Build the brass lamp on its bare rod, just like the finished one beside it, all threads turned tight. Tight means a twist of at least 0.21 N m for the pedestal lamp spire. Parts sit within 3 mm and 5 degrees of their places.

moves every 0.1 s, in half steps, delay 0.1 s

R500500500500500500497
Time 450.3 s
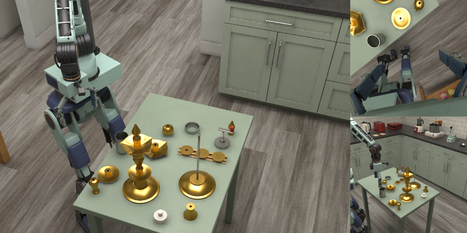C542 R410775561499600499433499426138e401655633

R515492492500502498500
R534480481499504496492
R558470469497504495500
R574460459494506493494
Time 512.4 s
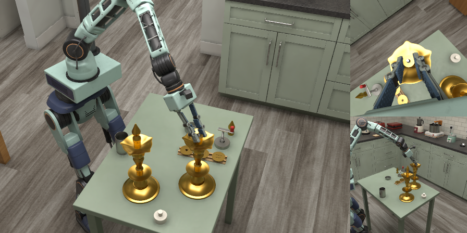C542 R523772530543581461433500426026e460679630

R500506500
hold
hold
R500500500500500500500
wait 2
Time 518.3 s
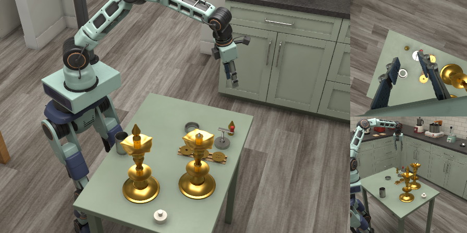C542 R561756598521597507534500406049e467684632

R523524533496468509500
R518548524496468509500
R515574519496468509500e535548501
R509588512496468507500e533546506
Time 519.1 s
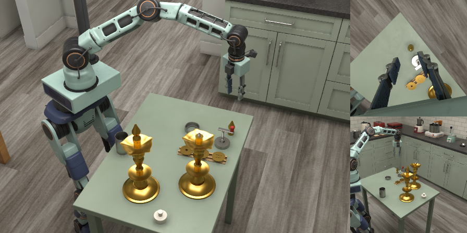C542 R565788605505600505572500431052e481703631

R500598498495476505500
R498596500493478504500e521548509
R500578502494482501500e516540513
R500554502496486501500
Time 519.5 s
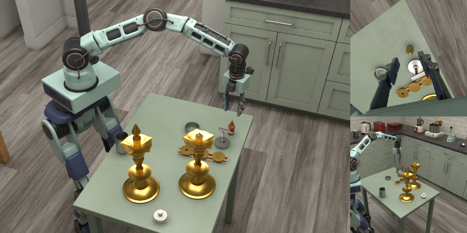C542 R565808605500600501583500444052e485714632

R500526498
R500508498498498500500
hold
hold
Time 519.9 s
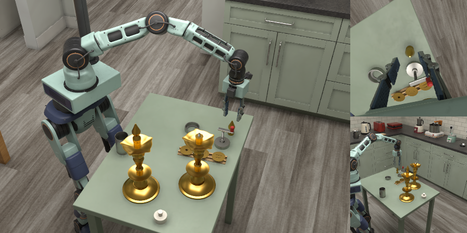C542 R565811605500600500585500447052e486716632

R503524495
R506548492
R507562494
R504562499
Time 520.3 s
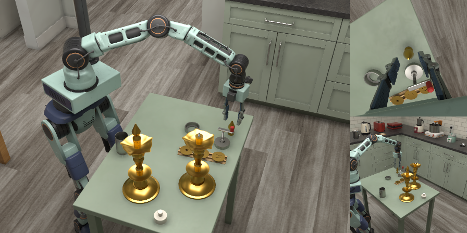C542 R566820604500600500585500447052e488721631

R500554500
R500542498
R500524500
R500508500
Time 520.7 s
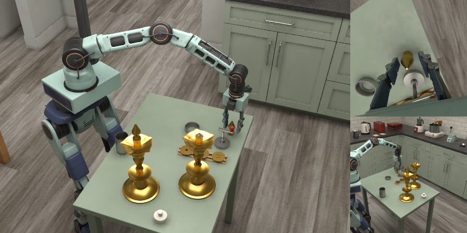C542 R566829604500600500585500447052e489726630

hold
hold
R500500500500500500460
R500500500500500500460
R500500500500500500460
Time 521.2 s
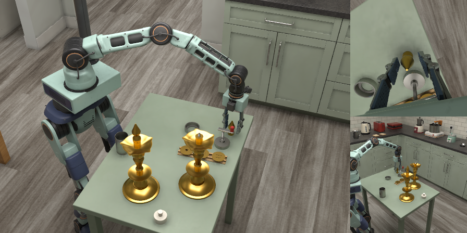C542 R566829604500600500585500447050e489726630

R500500500500500500460
R500500500500500500467
hold
hold
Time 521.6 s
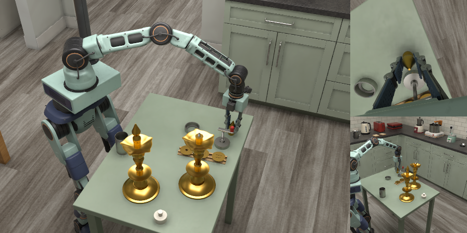C542 R566829604500600500585500447030e489726630

hold
R499476502
R495452505e491468513
R482436517e483446529
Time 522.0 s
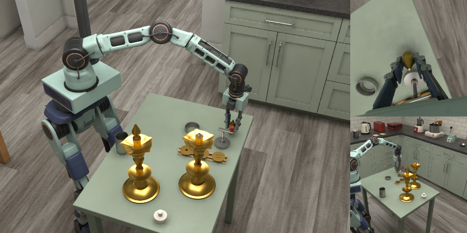C542 R566824604500600500585500447030e488723631

R465436532e473428540
R448440548e462418553
R436446557
R430446550500498502500
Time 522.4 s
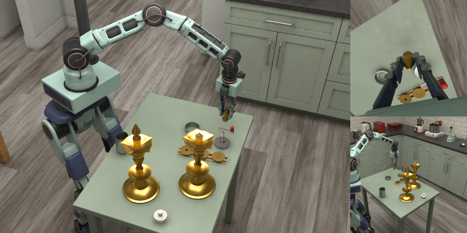C542 R556812614501600500585499447030e480705642

R430440532500494502500
R438434493500486502500
R453432454500480502500e463446483
R467436428500478502500
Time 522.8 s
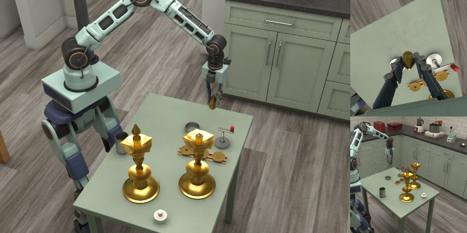C542 R542798613501600500589499455030e469689644

R477442415500476502500
R482444412500476500500
R482444412500476500500
R481444414498476500500
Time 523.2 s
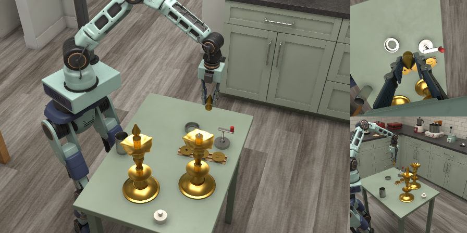C542 R538785595500600501596500472030e466683633

R481446414498476500500e490486461
R483444414500476500500e492488461
R481444414500478500500e491490457
R480444412500478500500e490492453
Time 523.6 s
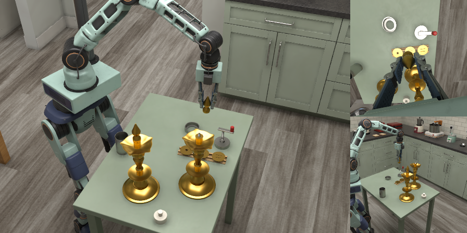C542 R533773576500600500599500489030e464680623

R481444414500476498500e492496452
R483446414500476498500
R481446414498476500500
R481446414498476500500
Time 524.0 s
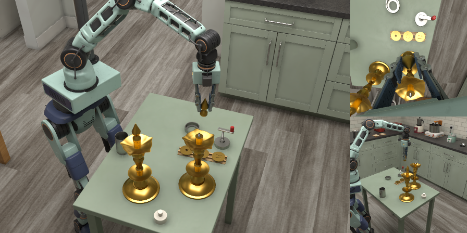C542 R529761557500600500600500508030e462680612

R481446414500478500500
R481448414500478500500
R481456416500478498500
R485478434500482498500
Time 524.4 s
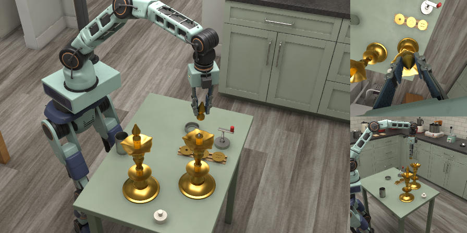C542 R525750538500600500597500525030e462684599

R491500455500488500500
R497508478498494500500
hold
hold
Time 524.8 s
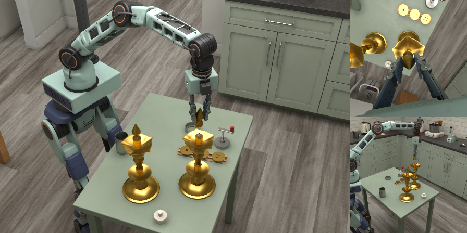C542 R523751532500600500595500530030e462686594

R500498502500500500500
R500500500
R500502498
R502516491
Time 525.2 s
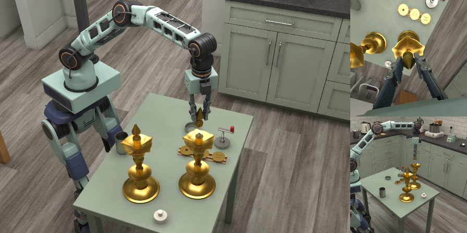C542 R523751532500600500595500530030e462686594

R504530483e513518493
R502536485
R500530494
R500522500
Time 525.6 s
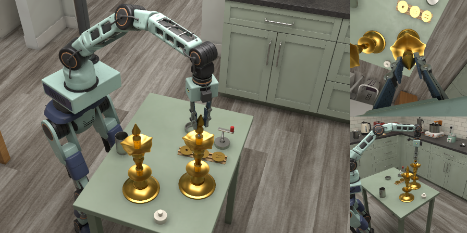C542 R524758529500600500595500530030e464689593

R500514502
R500512500
R500512500
hold
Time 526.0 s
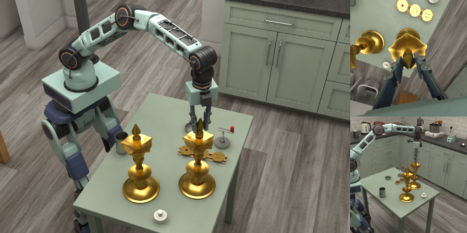C542 R524761529500600500595500530030e464689593

hold
R503504503500546500500
R503504503500592502500
R503504503502610501500e516512513
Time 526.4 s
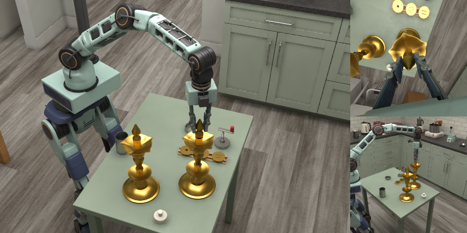C542 R524761529500600500600500497030e465689594

R503504503502612501500
R503504503500612502500
R503504503500610502500
R503504503502612501500e519518510
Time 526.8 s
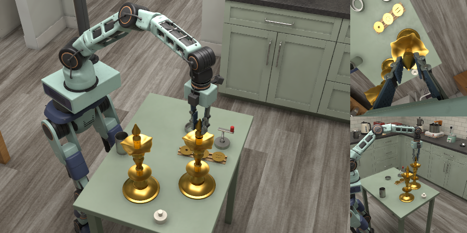C542 R524761529501600499565499424030e468691597

R503504503502612501500
R503504503502612501500
R505504503502612501500
R504504501502612501500e517520504
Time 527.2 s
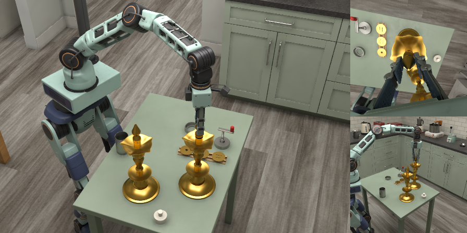C542 R524761529500600499487499401030e470693600

R504504501504612501500
R504504501504612499500
R504504501502612500500e514516507
R504504501502612500500
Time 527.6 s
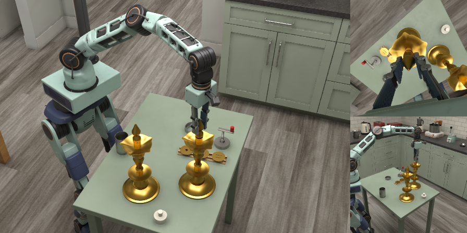C542 R524761529500600499418499443030e474697601

R504504501502612500500
R504504501502612500500e512518505
R504504501502612500500
R504504501500612500500
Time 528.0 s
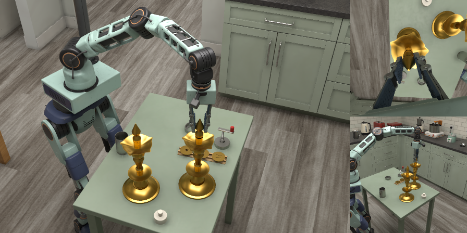C542 R524761529500600500403500523030e476700602

R504504501500612500500
R504504501500612502500e514520505
R504504501500612502500
R502504501502612501500
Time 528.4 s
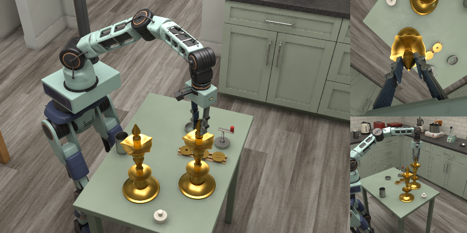C542 R524761529500600499452501588030e478703603

R502504501502612500500e510518500
R504504501502614501500
R504504501502612501500
R504504501502612500500
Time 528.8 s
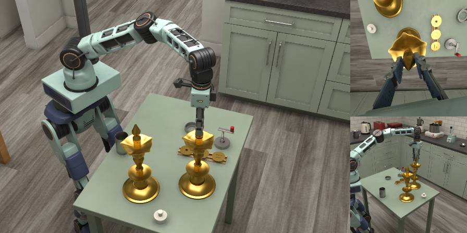C542 R524761529500600499533501594030e479706604

R504504501502604500515e508516500
R504504501502564500500
R502504501502522500500
hold
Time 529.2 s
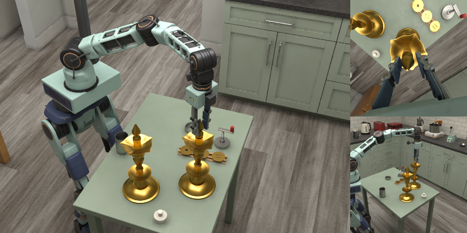C542 R524762529500600500574500567045e481708604

R498500500500492500500
R500500500500454500500
R500500500500412498500
R500500498500394498500e494490500
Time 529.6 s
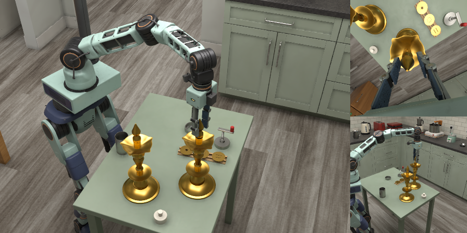C542 R524762529500600500548500588045e480706604

R500500500500390500500
R500500500498390500500
R500498500500390498500e494488500
R500498500500390498500
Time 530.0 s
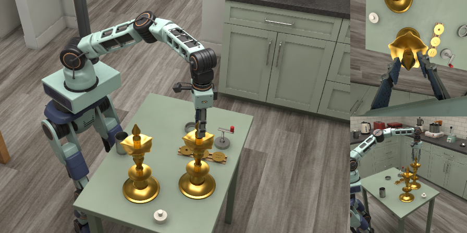C542 R524762529500600500467500594045e478704603

R500502500500388500500
R500500500500390500500
R500498500500390498500e491488498
R500500500500390498500
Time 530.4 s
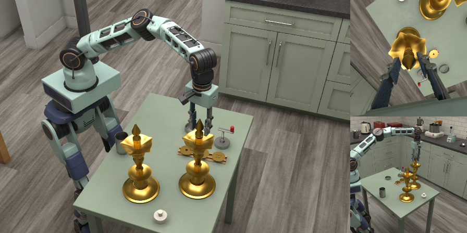C542 R524762529500600500408500538045e476700602

R500502500500390498500
R500500500500390498500
R498500500498390500500e493490496
R500498500498390500500
